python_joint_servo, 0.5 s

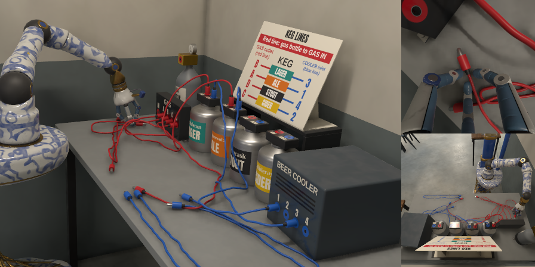R joints -70 64 -58 90 -125 -43 -15, 564 273 779, 31 -8 -95, -93 -25 -28, 21, tips 0 -19 146, 16 9 147, -16 9 146. Torso joints 465. Base. Camera -202 -1684 1478, 46 82 -33, 88 -47 6
arm.servo_j([-1.229, 1.113, -1.005, 1.575, -2.180, -0.749, -0.259])
arm.gripper.move(0.021)
arm.move_thumb(0.000, -0.019, 0.146)
arm.move_index(0.016, 0.009, 0.147)
arm.move_middle(-0.016, 0.009, 0.146)
torso.move(0.465)
base.move(0.000, 0.000, 0.000)

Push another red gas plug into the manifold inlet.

arm.servo_j([-1.155, 1.133, -0.982, 1.484, -2.194, -0.870, -0.230])
arm.gripper.move(0.025)
arm.move_middle(-0.021, 0.012, 0.149)
